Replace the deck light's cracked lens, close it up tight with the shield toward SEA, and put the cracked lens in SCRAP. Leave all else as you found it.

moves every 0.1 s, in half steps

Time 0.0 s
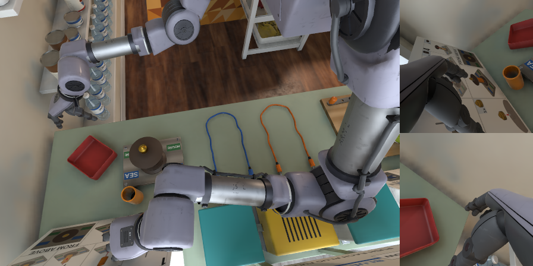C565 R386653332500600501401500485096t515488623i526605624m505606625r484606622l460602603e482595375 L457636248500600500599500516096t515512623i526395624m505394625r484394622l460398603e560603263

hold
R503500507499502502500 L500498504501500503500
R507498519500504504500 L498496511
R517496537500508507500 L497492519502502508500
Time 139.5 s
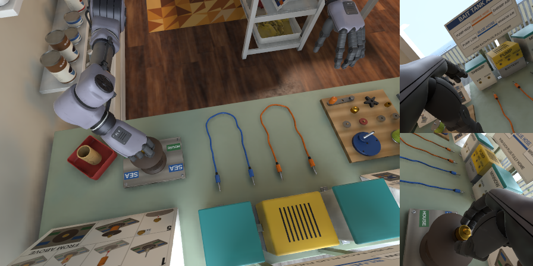C565 R449647304499600500594501466030t515524625i522569626m505569626r489540566l473538560e427599392 L589617362498592461481538590096t515512623i526395624m505394625r484394622l460398603e562604477

R498498499501386498500t500504500i500495500m500496500
R499498497501390498500t500506500i499494500m500494500
R501498498503388499500i499494500
R501496498503388499500t500505500i500499500m500500499
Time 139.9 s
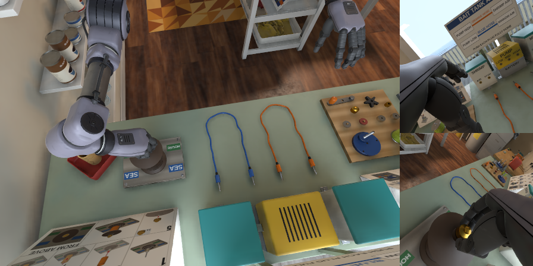C565 R449647303500600499589501546021t515529625i522566626m505564626r489540566l473538560e437587370 L589617362498592460481538590096t515512623i526395624m505394625r484394622l460398603e562604477

R500494500503410499500t500505500i500499499
R500494500502454501500t500503500m500501500
R499500502503514502500t500504498i499492498m500496499
R499500502502568501500t501509497i499489498m500492498r500500497l500500497
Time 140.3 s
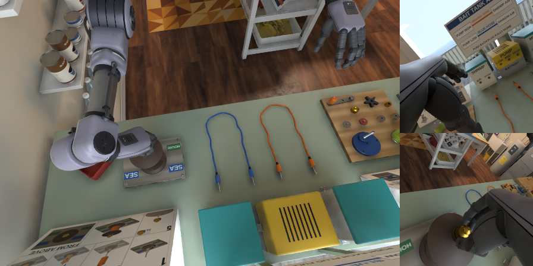C565 R449647303500600500580500559019t515531624i522566626m505564625r489540566l473538559e444579360 L589617362498592461481538590096t515512623i526395624m505394625r484394622l460398603e562604477

R499500502500602500500t502514495i499488497m500492497
R501500503500612500500m500493498r500500497
R500500500500614500500m500494498r500500497l500500498
R500500500499612497500l500500498
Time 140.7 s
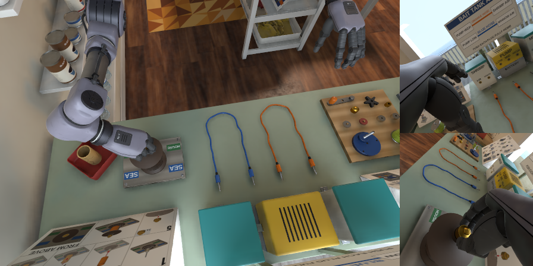C565 R449647303499600501598501482018t515531624i522564626m505562625r489540561l473538556e430594381 L589617362498592461481538590096t515512623i526395624m505394625r484394622l460398603e563604477

R502500501499614497500t502514496m500495498r500500497l500500498
R502500501498614499500
R503500499497614501500r500501497l500501498
R501500498497612501500
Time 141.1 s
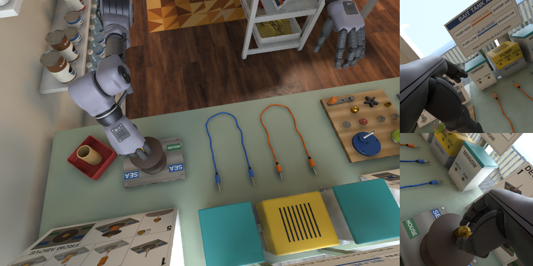C565 R449647303500600501553501415018t514531624i522564626m505562625r488541558l473538554e431604401 L589617362498592461481538590096t515512623i526395624m505394625r484394622l460398603e562604477

R501500498498614499500
R501498498497614501500t503514496i499491498r500501498l500501498
R501498498499612502500
R502500497501612503500
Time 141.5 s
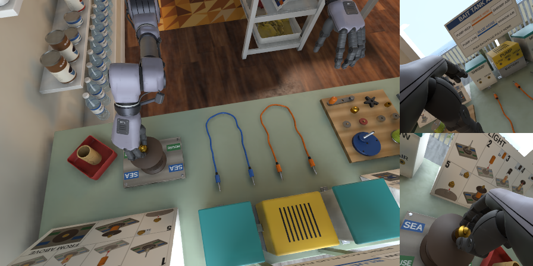C565 R449647303501600501472501404018t515531624i522564626m505562625r488542556l472540551e450608408 L589617362498592461481538590096t515512623i526395624m505394625r484394622l460398603e562604477

R502500497501612503500
R502500497501614503500
R500500496501612503500
R500500496501612503500
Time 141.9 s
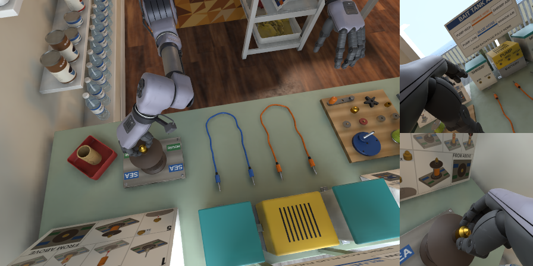C565 R449647303501600500410501457018t514530624i522563626m505562624r488542556l472540551e465604398 L589617362498592461481538590096t515512623i526395624m505394625r484394622l460398603e562604477

R499500497501614503500
R499500497501612503500
R499498497502614501500t502508498i500496499m500498499
R499498497502614501500t501500500i500499500m500499500
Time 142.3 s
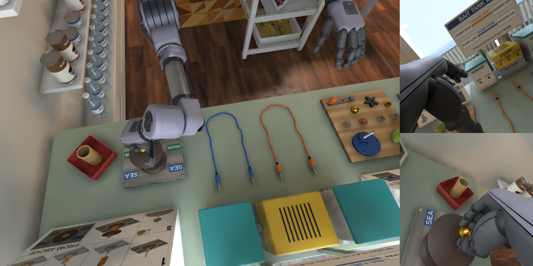C565 R449647303500600499407501538018t513530624i522564626m505563625r488542556l472540551e469593377 L589617362498592461481538590096t515512623i526395624m505394625r484394622l460398603e562604477

R498498499502588501500t500499500i500501500m500501500
R498498499502544501500
Rt501500500i500501500
Rt501499500i500502500m500500499
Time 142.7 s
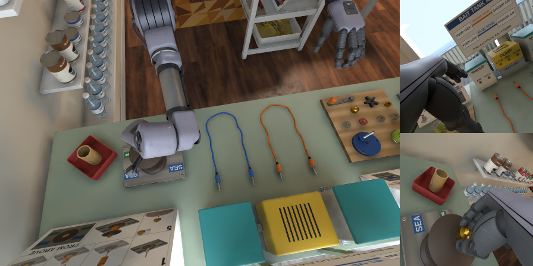C565 R449647303500600500422500563022t513528625i522565626m505564625r488542556l472540551e468584366 L589617362498592461481538590096t515512623i526395624m505394625r484394622l460398603e562604477

Rt501495500i500505500m500504500r500500501
Rt501495500i500505500m500506500r500499505l500499504
R501500498500472500500t501497500r500499505l501498505
R501500498501426498500t501500500m500501501r500499505l501498505
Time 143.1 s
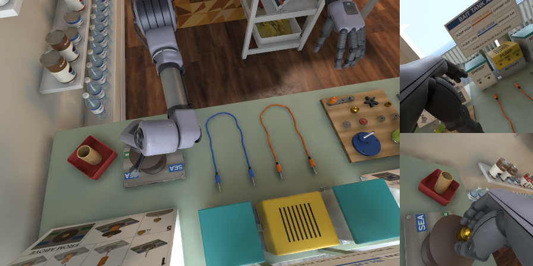C565 R449647302500600500413500550032t514523625i522570626m505570625r488541560l473538555e468586368 L589617362498592460481538590096t515512623i526395624m505394625r484394622l460398603e562604477

R502502504501398498500r500499505l500499504
R502502504500390500500i500499499m500499500r500499505l500500503
R502500501497388501500t500501500
R501500503497388501500
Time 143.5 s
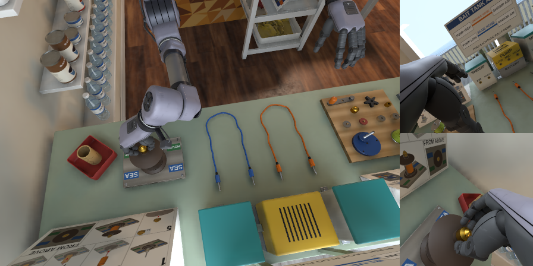C565 R449647303501600501404501471030t515524625i522569625m505569625r489540566l473538559e468600389 L589617362498592461481538590096t515512623i526395624m505394625r484394622l460398603e562604477

R501500503497390501500
R501500503497388501500
R501500503498386499500
R499500502500388500500
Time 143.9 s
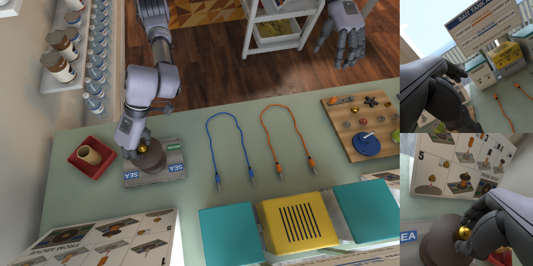C565 R449647303500600501458501409029t515525624i522569625m505569625r489540566l473538559e458607405 L589617362498592461481538590096t515512623i526395624m505394625r484394622l460398603e563604477

R500498500498388499500
R500498500498388499500
R499498502499386497500
R499498502499386497500
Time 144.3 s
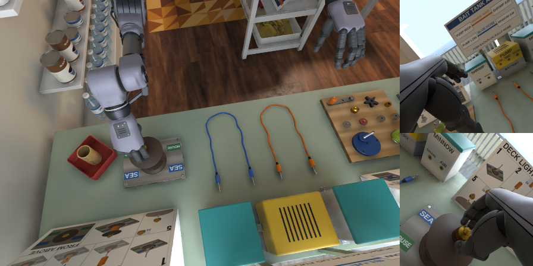C565 R449647303499600501539501408029t515525624i522569625m505569625r489540566l473538559e439607406 L589617362498592461481538590096t515512623i526395624m505394625r484394622l460398603e563604477

R498496499499386497500
R498498499502390497500
R498498499502386497500
R498496499500388496500t500501500i500501500
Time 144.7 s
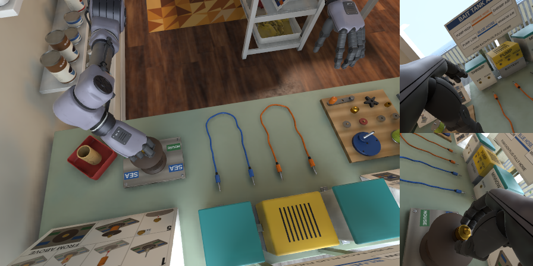C565 R449647303499600500595501468029t515525624i522569625m505569625r489540566l473538559e428599391 L588617362498592461481538590096t515512623i526395624m505394625r484394622l460398603e562604477

R498496499501388498500t500504500i500497500m500497500
R499498497501390498500t500505500i500496500m500495500
R501498498503388499500t500505500
R501498498502388501500t500505500i500501500m500495500
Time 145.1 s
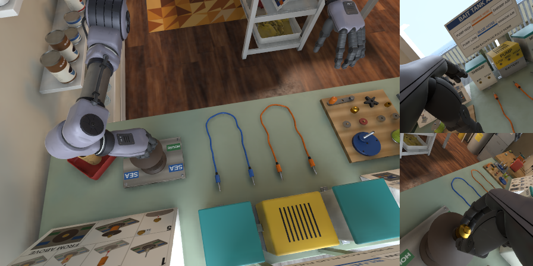C565 R448647303500600499588501548021t515530625i522567625m505565625r489540566l473538559e437587369 L589617362498592460481538590096t515512623i526395624m505394625r484394622l460398603e562604477

R502496501502414501500t500504500m500501500
R501496503504462500500t500500499i500499500m500499500
R500498504503490502500t502522492i499488497m500489495r500500499l500500499
Rt505539481i498479493m500480491r500500497l500500497
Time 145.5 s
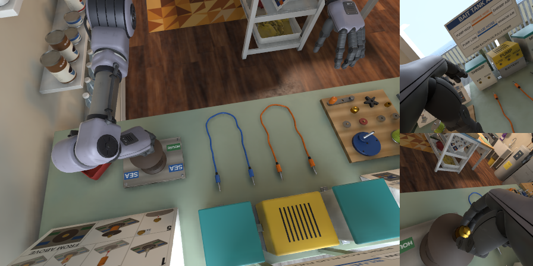C565 R448647303500600500571500570017t515532624i522564625m505564625r489540565l473538558e446577358 L589617362498592461481538590096t515512623i526395624m505394625r484394622l460398603e562604477

Rt504534484i499483494m500482491
Rt504535484r500500497l500500498
Rt506540478i499482493m500479489r500500497l500500498
R502498501500514500500t507545473i498479491m500476487l500500498
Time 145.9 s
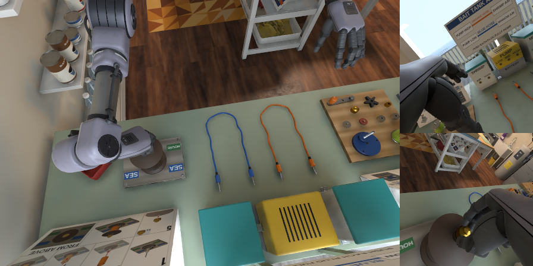C565 R448647303500600500572500569016t515533624i522563625m505564625r489540561l473538555e446577358 L588617362498592461481538590096t515512623i526395624m505394625r484394622l460398603e562604477

R502498501500534500500t508548469i498476490m500474486r500500497l500500498
R502498501500546500500m500474485l500501498
R503498499499550497500i498477490r500501497l500501498
R503498499499552497500l500501498
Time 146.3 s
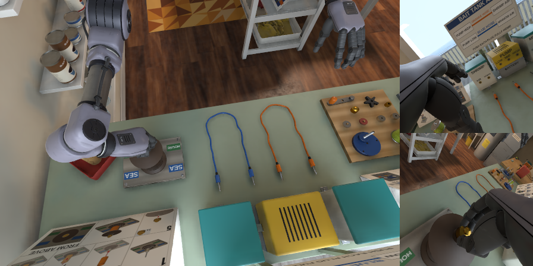C565 R448647303500600500591500541015t514533624i522563624m505564625r488541558l473538553e439585366 L588617362498592461481538590096t515512623i526395624m505394625r484394622l460398603e562604477

R503498499498552499500
R503498499498550499500t507542475i498481492m500477488r500501498l500501499
R504498498498550499500t506536481i499485494m500480490l500501499
R504498498500550500500t507540478i499482493m500478489r500501499l500501499
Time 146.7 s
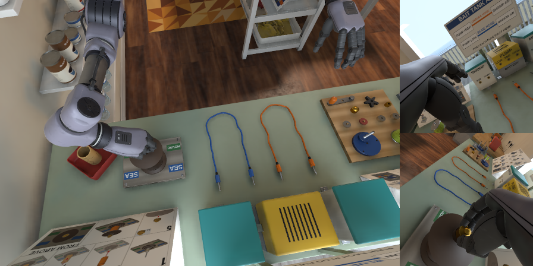C565 R448647304500600500600500504016t515533624i522563624m505564625r488542556l472540551e432592377 L588617362498592461481538590096t515512623i526395624m505394625r484394622l460398603e562604477

R504498498500552500500t508545473i498479491m500476487r500501500l500501499
R502498497498552499500t508548469i498477490m500474485
R502498497498550499500r500501500
R502498497498550499500
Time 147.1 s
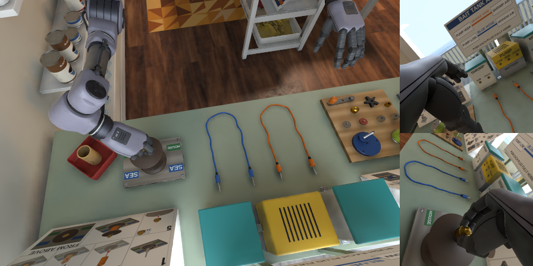C565 R449647304500600501594500467015t514533624i522563624m505564625r488543556l472540550e427597388 L588617362498592461481538590096t515512623i526395624m505394625r484394622l460398603e562604477

R502498497498552499500
R502498497497552501500
R503498495499552502500
R502498494499550502500
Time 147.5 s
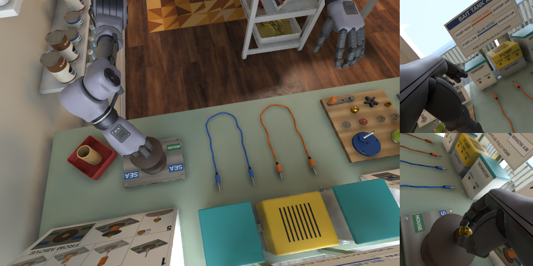C565 R449647304500600501575501433015t514533624i522562624m505564625r488543556l472540550e427601397 L588617362498592461481538590096t515512623i526395624m505394625r484394622l460398603e562604477

R502498494497552501500
R500498496497552501500
R500498496499552502500
R500498493499552502500
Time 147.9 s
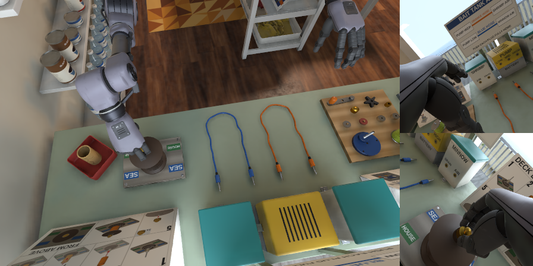C565 R449647304501600500544500410015t513533624i522562624m505564625r488543556l472540550e433605404 L589617362498592461481538590096t515512623i526395624m505394625r484394622l460398603e562604477

R500498493499552502500
R499498494499550502500
R499498494499552502500
R499498494501550503500
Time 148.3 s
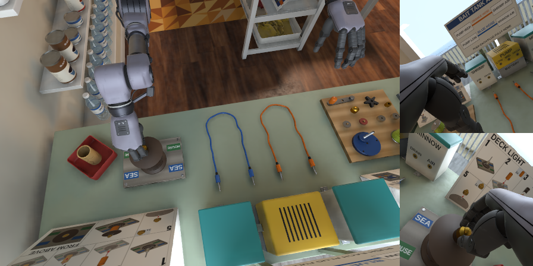C565 R450647304501600500507500400015t513533624i522562624m505564625r488543556l472540550e442607408 L589617362498592461481538590096t515512623i526395624m505394625r484394622l460398603e562604477

R499498494501550503500t510548469
R499498494501552503500
R497498493501550503500
R497498493501550503500
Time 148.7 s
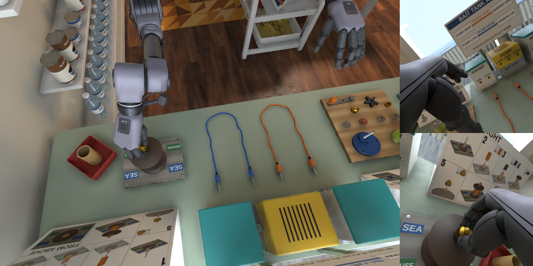C565 R450647304501600500470501405015t514533624i522562624m505564625r488543556l472540550e452608408 L589617362498592461481538590096t515512623i526395624m505394625r484394622l460398603e562604477

R496498495500550504500
R496498495500552504500
R496498495501552503500
R496498495501552503500
